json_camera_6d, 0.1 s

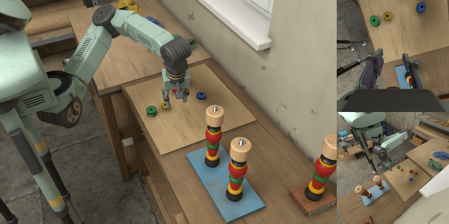R 27 -45 1149, 3 53 85, 99 -13 5, 50. Base. Camera 953, -6 -73 -68
{"arm": {"position": [0.027, -0.045, 1.149], "rotation": [-0.143, -0.840, 0.524, 0.989, -0.135, 0.054], "gripper": 0.050}, "base": [0.000, 0.000, 0.000]}

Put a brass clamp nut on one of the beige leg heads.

{"arm": {"position": [0.021, -0.051, 1.172], "rotation": [-0.300, -0.792, 0.531, 0.954, -0.245, 0.173], "gripper": 0.050}, "base": [0.000, 0.000, 0.000]}
